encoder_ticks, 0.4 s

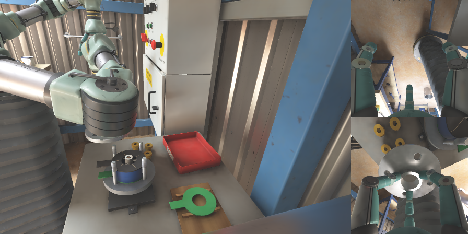R joints 73 46 -70 134 -141 131 25, 358 -192 155, -1 -1 -100, -97 -23 1, 46, tips 0 -29 145, 28 14 146, -27 15 146. L joints 117 46 -96 110 -108 119 -54, 439 221 329, 0 0 -100, 21 -98 0, 142, tips 0 82 147, 71 -41 147, -71 -41 147. Torso joints 378. Base. Camera 235 -782 462, 51 74 -43, 84 -54 5
2874,2568,1251,3578,440,3539,2336,46,0,-29,145,28,14,146,-27,15,146,3377,2568,961,3296,815,3402,1435,142,0,82,147,71,-41,147,-71,-41,147,378,0,0,2048

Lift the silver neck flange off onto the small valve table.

2790,2488,1174,3549,335,3476,2413,31,0,6,125,-16,-10,112,17,-9,112,3376,2569,962,3298,815,3401,1437,142,0,82,147,71,-41,147,-71,-41,147,379,0,0,2048
